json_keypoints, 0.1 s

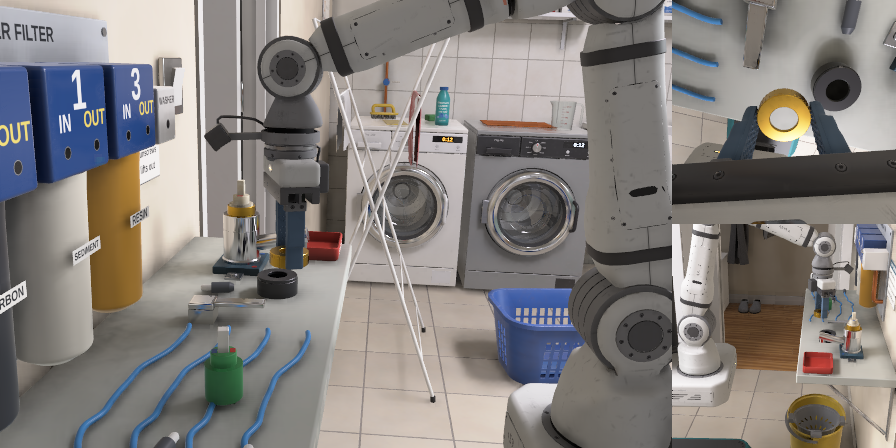R 481 -18 76, 0 0 -100, 29 -96 0, 48. Camera 424 739 311, 0 -97 -25, -100 -1 3
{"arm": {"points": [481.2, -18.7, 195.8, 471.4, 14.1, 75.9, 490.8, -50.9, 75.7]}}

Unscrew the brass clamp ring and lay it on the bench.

{"arm": {"points": [470.9, 0.9, 168.4, 469.5, 30.7, 48.6, 472.2, -27.3, 48.2]}}
